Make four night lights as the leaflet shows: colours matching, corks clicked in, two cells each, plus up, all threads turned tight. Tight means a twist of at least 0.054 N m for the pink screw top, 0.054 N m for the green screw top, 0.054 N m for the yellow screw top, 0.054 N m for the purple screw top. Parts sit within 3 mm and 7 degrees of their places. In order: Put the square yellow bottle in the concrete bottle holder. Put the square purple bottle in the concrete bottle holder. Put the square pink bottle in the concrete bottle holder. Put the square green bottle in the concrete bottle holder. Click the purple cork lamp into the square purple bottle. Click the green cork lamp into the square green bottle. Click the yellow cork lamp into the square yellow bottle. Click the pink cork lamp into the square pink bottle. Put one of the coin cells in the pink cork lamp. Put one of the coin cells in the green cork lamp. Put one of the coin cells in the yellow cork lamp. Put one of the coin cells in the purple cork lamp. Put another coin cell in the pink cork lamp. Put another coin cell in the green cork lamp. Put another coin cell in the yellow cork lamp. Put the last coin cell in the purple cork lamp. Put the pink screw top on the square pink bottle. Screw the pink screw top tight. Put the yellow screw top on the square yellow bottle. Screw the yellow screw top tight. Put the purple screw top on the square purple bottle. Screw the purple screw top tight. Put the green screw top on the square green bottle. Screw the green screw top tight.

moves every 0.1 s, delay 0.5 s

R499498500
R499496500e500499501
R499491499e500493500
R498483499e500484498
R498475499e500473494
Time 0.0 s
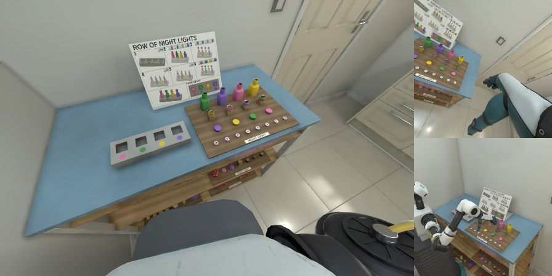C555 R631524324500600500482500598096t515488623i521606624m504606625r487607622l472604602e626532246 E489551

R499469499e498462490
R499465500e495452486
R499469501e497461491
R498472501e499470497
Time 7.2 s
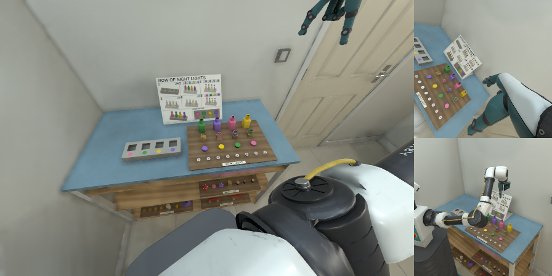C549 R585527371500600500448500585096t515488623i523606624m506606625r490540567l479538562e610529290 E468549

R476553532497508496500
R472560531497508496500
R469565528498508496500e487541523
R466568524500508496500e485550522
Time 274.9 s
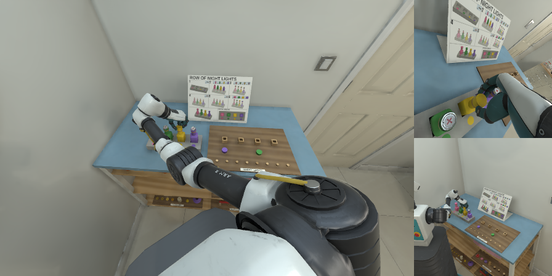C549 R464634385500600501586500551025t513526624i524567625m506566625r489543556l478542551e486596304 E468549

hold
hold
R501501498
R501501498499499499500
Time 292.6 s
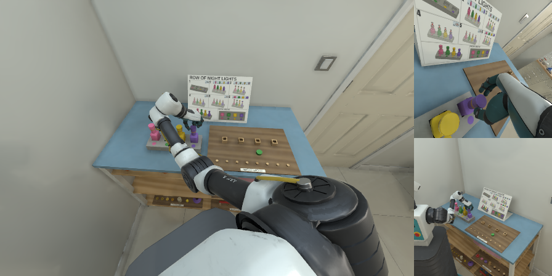C549 R483633384500600500582500557037t516521624i524574626m506573625r489543556l478542551e496609300 E468549

R500498499500439500500
R500498499500439500500r500500502l500500502
R500498499499439501500r500500502l501500502
R500498499499440501500
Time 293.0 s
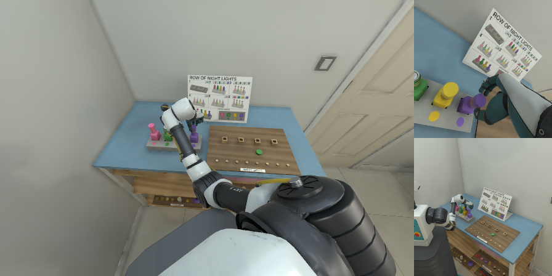C549 R483633384500600499517501599038t515521624i524574626m506573625r490541562l479539556e506620294 E468549

R500498499499439501500
R500498499499439501500r500499501
R500497499499444501500t500505500i500494500m500495500
R500497499499458501500
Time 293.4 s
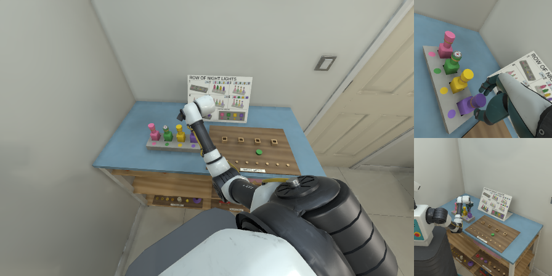C549 R483633384501600501439500579039t515520624i524574626m506574625r490541564l478539558e523621300 E468549

R500497498499475500500i500494500
R500497498500488500500t500504500i500496500m500495500
R500497498500496500500t500501500i499498500m501500500
Rt500507498i499496498m500498499r500500499l500500499
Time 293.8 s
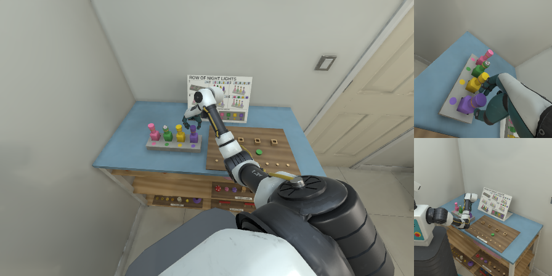C549 R483633384501600501401501511039t515520624i524574626m506574625r490541565l479539560e531612314 E468549

Rt501511497i499494498m500497498r500500497l500500497
Rt501513497i499493498m500495498l501500497
R500498499500505500500t501513497i499492498r500500497
R500498498500512500500t501513497i499491498m500494499r500500497l501501497
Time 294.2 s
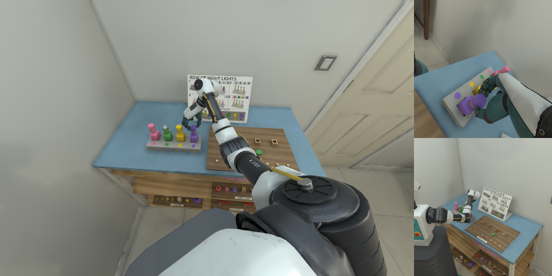C550 R483633384500600500405500469029t515524624i524568626m506568625r490540566l479539560e527603321 E468549

R500498498500528500500t501514497
R500498498500545499500t502514497r500500497l500500498
R500499497500556499500m500494498r500501497l500500498
R499499497501560500500t503516495i498490497m500493497l500500498
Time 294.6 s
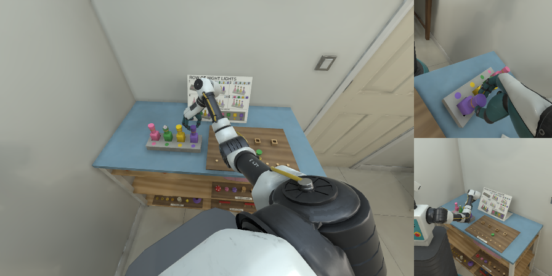C550 R483633384500600500405500469027t515526624i524568625m506568624r490540564l479539558e527603321 E468549

R499499498501560500500t503518495i498489497m499492497r500501497l500501498
R499498499500561500500r500501498
R499498499500561500500l500501499
R499499498500562499500r500501499l500501499
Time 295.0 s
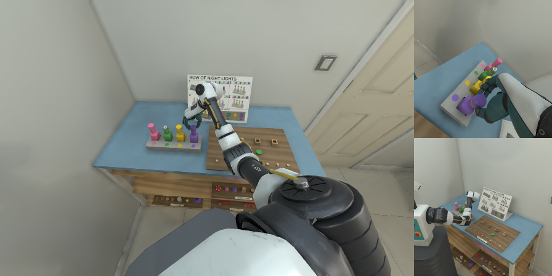C550 R483633384500600500400500502026t514526624i524567625m506567625r490540560l479540554e531610316 E468549

R499499498500561499500
R498498498500561498500
R499498499500561498500
R498499499500560498500
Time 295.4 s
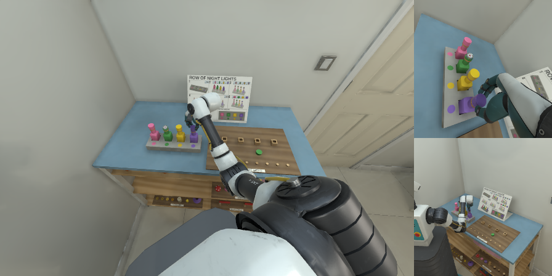C549 R483633384500600499432500574025t515527624i524567625m506567625r490541557l478540552e526621302 E468549

R499499499500561499500
R499498499500561499500t502517496i499490498m500494498r500501499
R500498499500550499500t501508498i499496499m500497499
R500498498499533498500t500499500i500501500m500501500r500499500
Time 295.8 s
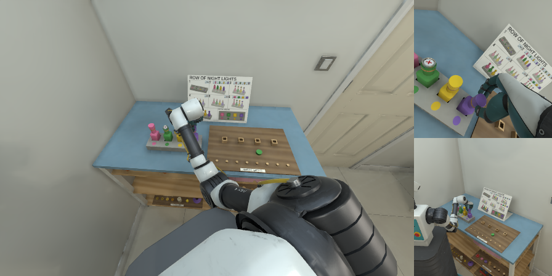C549 R484633384499600499508501600025t515526624i524567625m505566625r490542556l478541551e508621294 E468549

R500498498499518499500t500497500i500503500m500503500r500499501
Rt500496500i500504500m500504500
R500498498500497500500t500495500i500505500m500505500r500500503l501499502
R500498498500488500500r500499504l501498505
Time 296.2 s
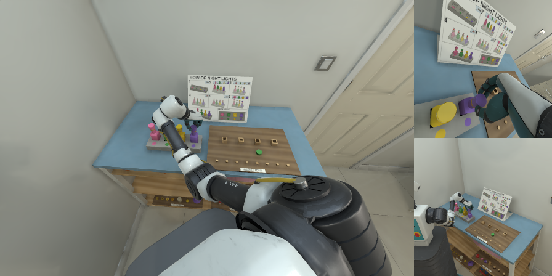C549 R483633384499600501578501562025t515526624i524567625m505566624r490542556l478541551e497610300 E468549

R499499498500472500500l500499504
R499499498500455500500m501501500r500499506
R500499498500443500500l500500502
R501498498500440500500r500500504
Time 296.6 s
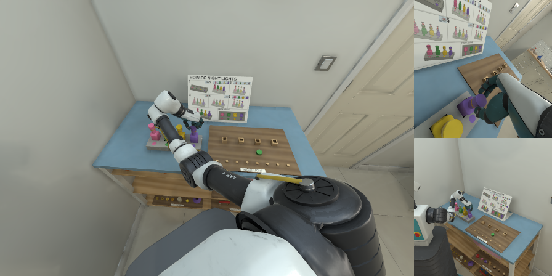C549 R484633384500600500594500535031t515523624i524570626m505569625r490542556l478541551e494604305 E468549

R501498499501439500500l500500502
R500498499501439500500r500500501l500500502
R500498499501439500500
R500498499500439500500
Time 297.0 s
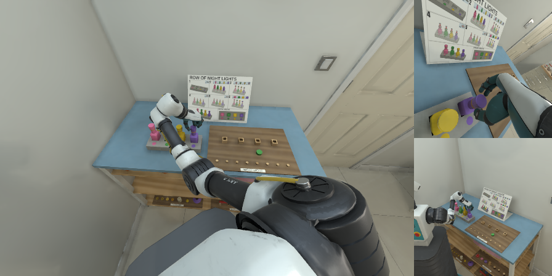C549 R483633384500600500577500564039t515520624i524574626m506573625r490541561l478540555e497611299 E468549

R500498499500439500500l501500501
R499498499499439501500
R499498498499439501500
R500498499499439501500l500499501
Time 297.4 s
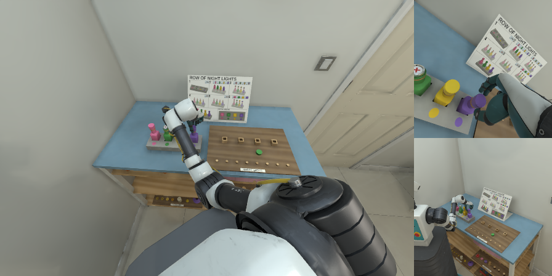C549 R484633384500600500507500600039t515519624i524574626m506573625r490541565l478540558e508621293 E468549

R500498499499439501500
R500497499499440501500t500502500i500497500m500499501
R500497499499451501500t500505500i500494500m500496501
R500497499499466501500
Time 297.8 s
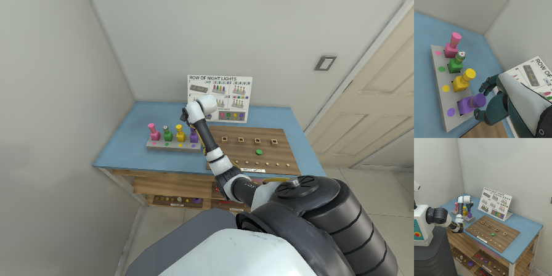C549 R483633384501600501432500573039t515519624i524574626m506573625r490540566l479540559e525621302 E468549

R500498498500483500500t500504500i500494500m500494500
R500497497500493500500t500504501m500495500
Rt500501499i499498499m500499499
Rt501509498i499495498m500497498r500500499l500501498
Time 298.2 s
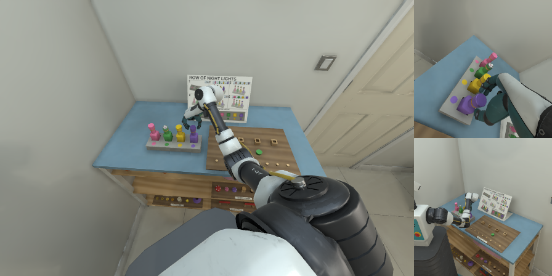C549 R483633384501600501400501500039t515520624i524573626m506573625r490540566l479539560e531610316 E468549

Rt502517495i499492497m500494497r500500497l501500497
R500498499500503500500t502519495i499490498m499492497l501500497
R500498499500509500500r500500497l501500497
R500498499500519500500t502518495i498489497m499492497r500500497
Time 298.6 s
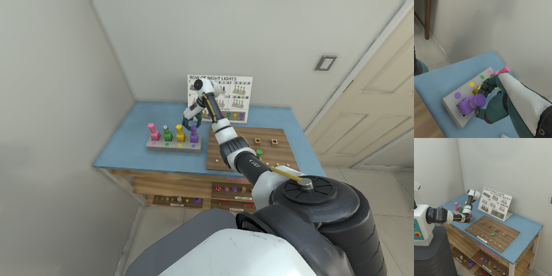C550 R483633383500600500405500469029t515524625i524568626m506567626r490540566l479539560e527604321 E468549

R500498498500536499500i498488497l500500498
R500498498500551499500i498489497m500493498r499500497l500500498
R500499497501559500500t502516496i499490497m500494498l500500498
R499499498501561500500t503518495i499489497m500493498r500501497l500501498
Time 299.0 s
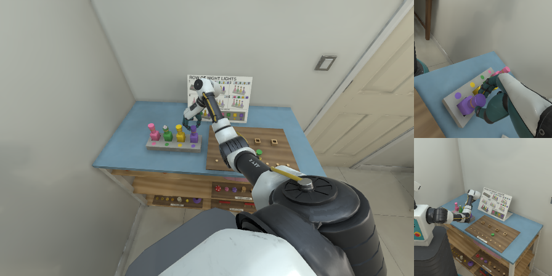C550 R483633383500600500405500469026t515526624i524568625m506566624r491540563l479539557e527604321 E468549

R499498498500561500500t503519495l500501498
R498498498500560500500r500501498
R498499499500561499500r499501499l500501499
R499499498500561499500
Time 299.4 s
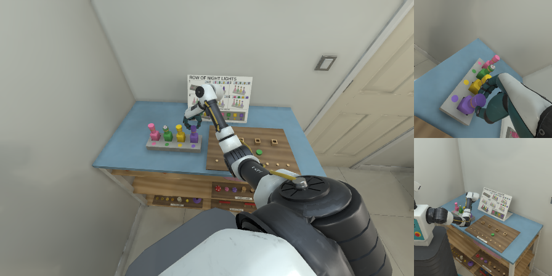C550 R483633384501600500400501502025t514526624i524567625m506565624r491540561l479539555e532612314 E468549

R499499498500561498500
R499499498500561498500t503518495r500501499l500501499
R498498499500561498500
R499498499500561499500
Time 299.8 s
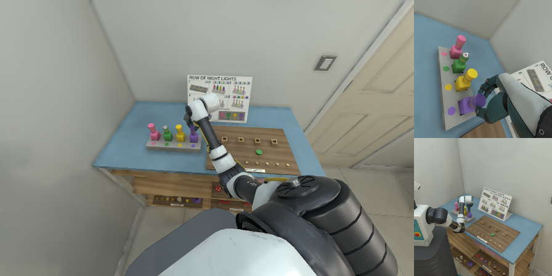C549 R483633384499600499440500580025t514526624i524567625m506565625r490541557l479540552e524622300 E468549

R499498499500561499500
R499498499500556499500t502511497i499493498m500496498
R499498498499542499500t500503500i500498500m500499500
R499498498499526499500t500499500i500502500m500502500
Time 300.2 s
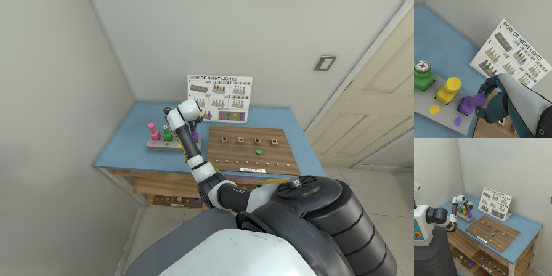C549 R484633384499600500518501598025t514526624i525567625m506565625r490542557l478541552e506620293 E468549

R500498498499512499500t500497500i500504500m500504500
R500498498499502500500t501495500i500506500m500507500r500500501l500499501
R500498498500492500500t501495500i499505500m500506500r500500503l500498504
R499498498500481500500t501497500r500499504l500499503
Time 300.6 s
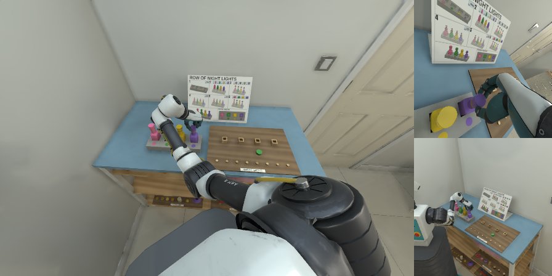C549 R483633384499600501583500556025t514526624i525567625m506565625r490542556l478542551e496609301 E468549

R499499498500463500500t501499500r500498507l501499505
R500499498500449500500r500499505
R501499498500441500500l500500503
R501498499501440500500r500500502l500500502
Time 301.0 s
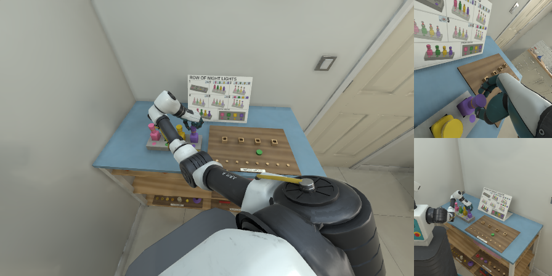C549 R483633384500600500594500535033t514522624i525571625m506570625r490542556l478542551e494604305 E468549

R500498499501439500500r500500502
R500498499501440500500
R500498499500439500500r500500501l501500501
R500498499500439500500
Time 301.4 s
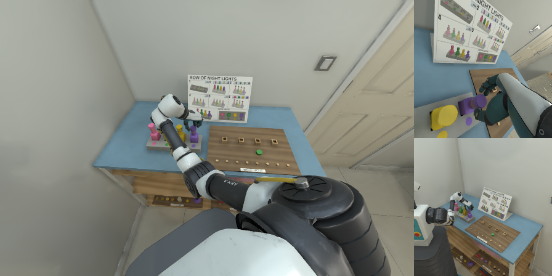C549 R483633384500600499570501572040t515519624i524574625m506573625r490540563l478540556e498612297 E468549

R500498499500439500500l501499501
R500498499500439501500
R500498499499439501500
R500498499499439501500
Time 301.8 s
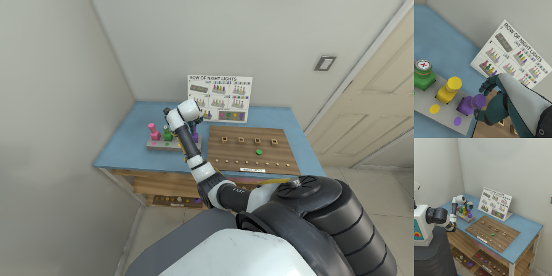C549 R483633384500600500506500600040t515519624i524574625m506574625r490541565l478540558e510621294 E468549

R500498499499439500500
R500498499499444501500t500505500i500495500m500496500
R500497499499459501500
R500497498499475501500i500495500m500496500
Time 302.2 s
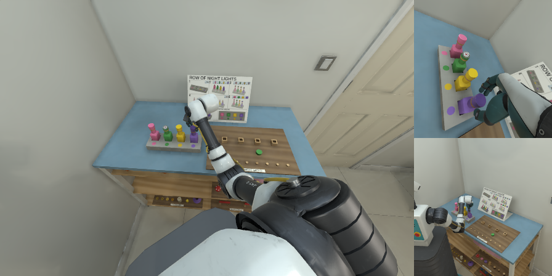C549 R483633384501600501425500566040t515519624i524574625m506574625r490540566l479539560e527620303 E468549

R500497497500489500500t500504500i500495500m500496500
Rm500496500
Rt500501500i500498500m500501500
Rt501508498i499496498m500498499r500500499l500500499
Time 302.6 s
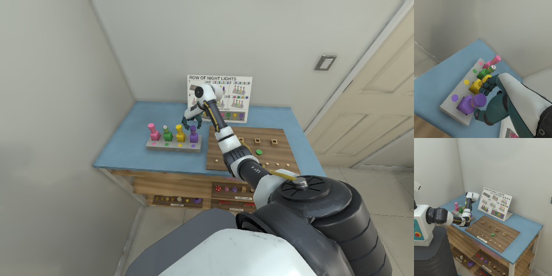C549 R483633384501600501400501491038t515520624i524573625m506573625r490540566l479539560e530608317 E468549

Rt501516496i499492498m500495498r500500497l500500497
R499498499500505500500t502524492i498488496m500490496
R499498499500512500500t503528490i498484495m500488495r500500497l501500497
R500499499500526499500t503525491r500500497l501501497
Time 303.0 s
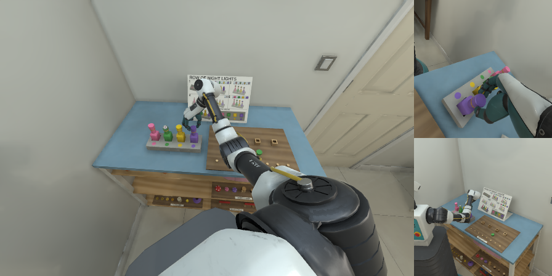C550 R483633383500600500405500469029t515524624i524568626m506568625r490540566l479539560e527604321 E468549

R501499498500540499500t502518495i499487497m500491498
R500499497500551500500t503518495r500500497l500500498
R500499497500554500500t503520494m500491497r500501497l500500498
R499500498500555500500l500500498
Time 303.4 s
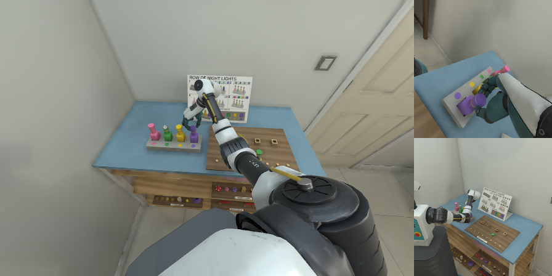C550 R483633384500600500404500473025t515527624i524568625m506567624r490540563l479539557e527604320 E468549

R499500498500555500500
R499500498501554500500t503517496i497489497m499493498r500501498l500501499
R499501498500555499500t503516496m499494498l500501499
R499501498500554499500t503516496i498490497
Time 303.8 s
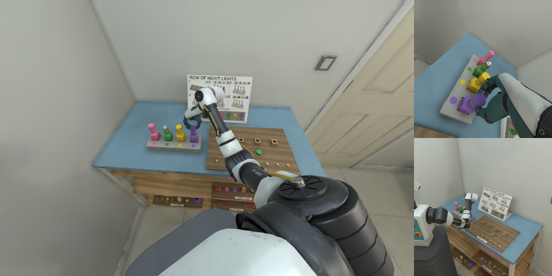C549 R483633384500600500404500526025t514527624i525567626m506566625r490540560l479540554e532613313 E468549

R499501498500554499500t503515496r499501499l500501499
R499501498500554498500t503516496
R498501499499555498500
R498501499499555499500t504517495i498489497
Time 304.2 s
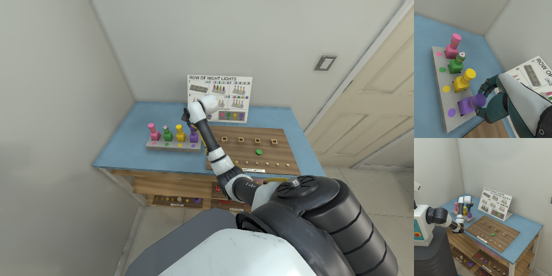C549 R483633384499600500446499584025t515526624i524567626m506566625r490542557l479540552e525622300 E468549

R499502499499554499500
R499501499500540499500
R499501499500521498500t507519495m500493498
Rt507521494i498489497m500493497
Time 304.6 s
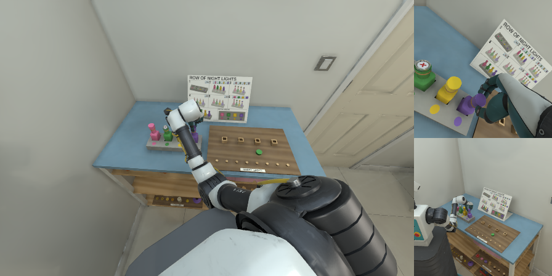C549 R484633384499600500516500599025t514526624i524567625m506566624r490542556l478542551e509621293 E468549

Ri498488497
hold
Rt507521494
R499501499499508500500
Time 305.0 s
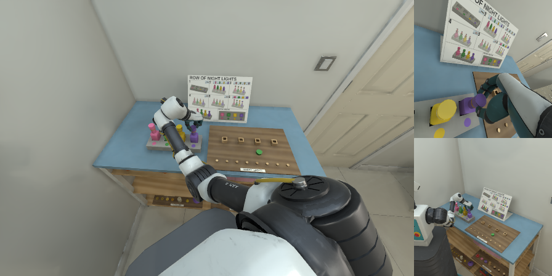C549 R484634384499600501570500571025t513526624i524567625m505566624r490542556l478542551e499613297 E468549

R499502499499524500500
R499502499499533500500t508520494m500494498
R499501499499529499500
R499501499499519499500
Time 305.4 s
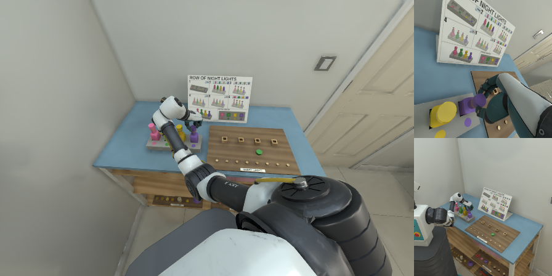C549 R483634384500600501572499570025t513526624i525567625m505565624r490542556l478542551e498612298 E468549

hold
hold
hold
Rt507519495i497488496
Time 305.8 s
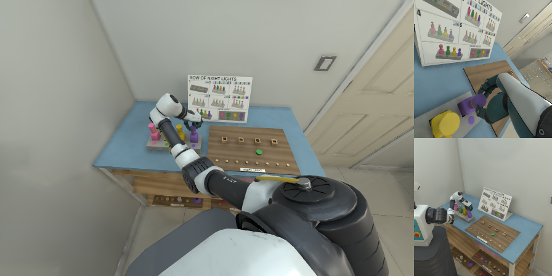C549 R483634384499600501589500545025t513526624i525567625m505565624r490542556l478542551e496608302 E468549

hold
R500500499499497500500
R500498499499492500500t507517495i498489497m500495498
R500498499499491500500t503508498i499495499m500498499
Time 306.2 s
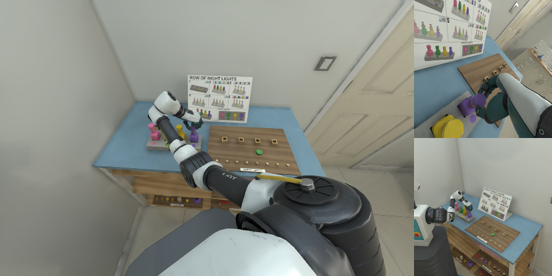C549 R483633384500600501594500535025t514526624i525567626m505565624r490542556l478542551e494604305 E468549

R499498498499493499500t499500500i501500500m500501500
Rt498498500i500502500m500503500
Rt499496500i500504500m500505500
Rt500494500i499507500m500507501r500498502l500499501
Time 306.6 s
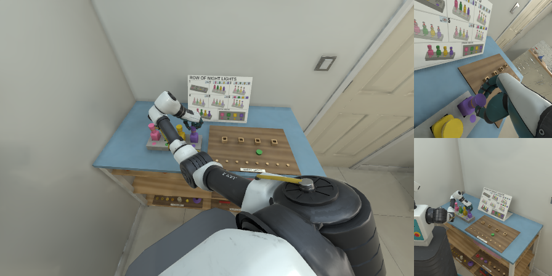C549 R483633384500600501593500537025t515526624i524567625m505565624r490542556l478542551e495604305 E468549

Rm501507501r500498506l501498505
Ri500503500m501504501r500500505l500499504
Rr500500503l500499503
Rr500500502l500500502
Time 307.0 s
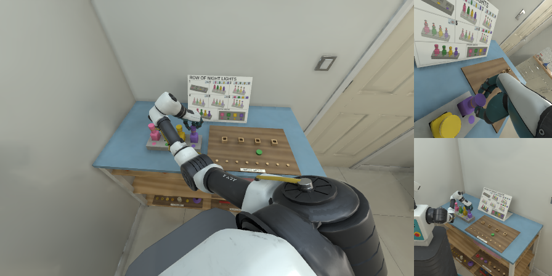C549 R483633384500600500590500544029t515524624i524569626m505567624r490542556l478542551e495606303 E468549

R500496499m500501500r500500502
R500490499r500501503l501500502
R503482500r500500502
R513474502r500500502l500500502
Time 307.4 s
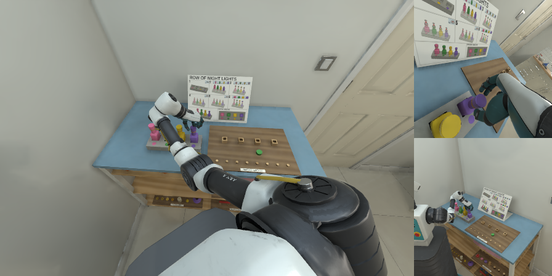C549 R483633384500600500590500544041t515519624i524575626m506574625r490541561l478540555e495606303 E468549

R526473506l500500502
R541485510r500499501
R550501513r500499501
R554513514500500500500
R552516512
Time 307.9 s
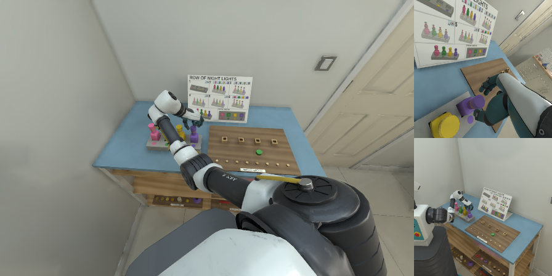C549 R484630384500600500590500544042t515518624i524575626m506575625r490541564l478540558e495605303 E468549

R552518508
R553519504
R554519498
R554519493
